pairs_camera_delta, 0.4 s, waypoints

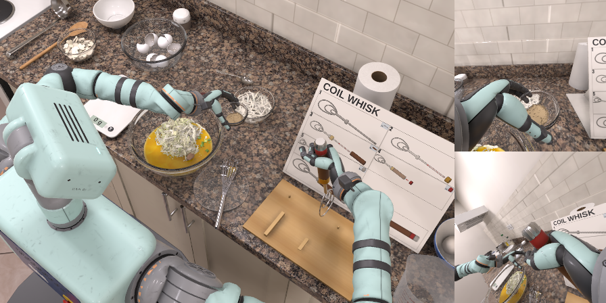R 159 4 1093, -92 -16 35, 34 -77 54, 0, tips 17 50 94, 19 32 59, 5 31 55. L 13 -102 1346, 66 56 49, -27 79 -55, 69, tips 12 6 104, 18 -78 105, 3 -73 106. Base. Camera 1197, -2 -58 -81

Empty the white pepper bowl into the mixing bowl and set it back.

R: position x=+0 y=+0 z=+0 rotation rx=-0.1 ry=+0.2 rz=-0.2 thumb thumb_x=+3 thumb_y=+11 thumb_z=-7 index index_x=+0 index_y=+0 index_z=-4 middle middle_x=+0 middle_y=+4 middle_z=-5 | L: position x=-79 y=+5 z=-1 rotation rx=-0.1 ry=+5.1 rz=+7.6 grip=-15 thumb thumb_x=+1 thumb_y=-27 thumb_z=+3 index index_x=+0 index_y=+22 index_z=+0 middle middle_x=+0 middle_y=+7 middle_z=-1 | base forward=+0 left=+0 turn_left=+0.0
